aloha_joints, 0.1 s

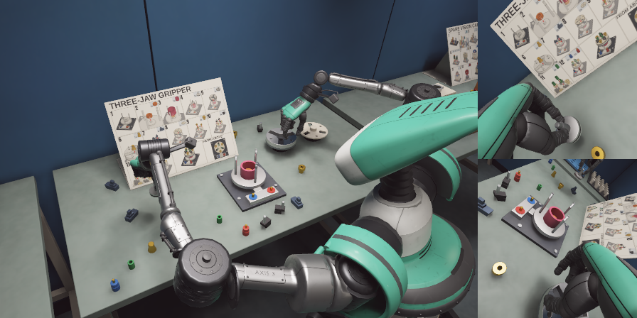R joints -38 110 57 97 130 -67 -49, 519 -280 113, -1 0 -100, 38 92 0, 21, tips 15 22 124, 15 71 125, 6 43 74, -10 40 66, -21 39 59. L joints 121 50 -97 81 93 -62 12, 663 234 140, 0 0 -100, -94 35 0, 3, tips 15 -33 124, 17 -56 126, 6 -45 63, -10 -42 56, -22 -42 51. Torso joints 163. Base. Camera -3 677 840, 49 -61 -62, -77 -64 2
[2.117, 0.868, -1.699, 1.406, 1.630, -1.083, 0.202, 0.03, 0.015, -0.033, 0.124, 0.017, -0.056, 0.126, 0.006, -0.045, 0.063, -0.010, -0.042, 0.056, -0.022, -0.042, 0.051, -0.657, 1.924, 0.994, 1.690, 2.269, -1.168, -0.854, 0.22, 0.015, 0.022, 0.124, 0.015, 0.071, 0.125, 0.006, 0.043, 0.074, -0.010, 0.040, 0.066, -0.021, 0.039, 0.059, 0.163, 0.000, 0.000, 0.000]

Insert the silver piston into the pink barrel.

[2.133, 0.824, -1.664, 1.484, 1.622, -1.115, 0.263, 0.00, 0.018, -0.049, 0.119, 0.018, -0.042, 0.120, 0.006, -0.045, 0.063, -0.010, -0.043, 0.055, -0.021, -0.042, 0.051, -0.657, 1.923, 0.994, 1.691, 2.269, -1.168, -0.854, 0.22, 0.015, 0.022, 0.124, 0.015, 0.071, 0.125, 0.006, 0.043, 0.074, -0.010, 0.040, 0.066, -0.021, 0.039, 0.059, 0.163, 0.000, 0.000, 0.000]
